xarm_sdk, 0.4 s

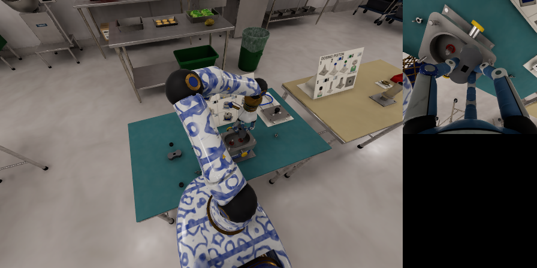R 380 -236 198, 0 1 -100, 8 -100 -1, 23, tips 0 -30 148, 9 10 147, -10 10 146. Base. Head -20 54. Camera 8 125 809, 55 -20 -81, -34 -94 0
arm.set_servo_cartesian([379.7, -236.0, 197.7, -179.6, -0.3, 4.3])
arm.set_gripper_position(135)
arm.move_thumb(0.0, -30.0, 148.2)
arm.move_index(9.1, 10.4, 147.4)
arm.move_middle(-9.7, 10.3, 146.1)
base.move(0.0, 0.0, 0.0)
head.move(-20.1, 54.5)

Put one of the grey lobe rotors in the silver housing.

arm.set_servo_cartesian([360.1, -251.0, 190.1, -179.8, 0.0, -0.4])
arm.set_gripper_position(46)
arm.move_thumb(0.0, -3.6, 136.6)
arm.move_index(7.8, -5.3, 143.0)
arm.move_middle(-9.1, -4.4, 142.0)
base.move(0.2, 0.2, 0.0)
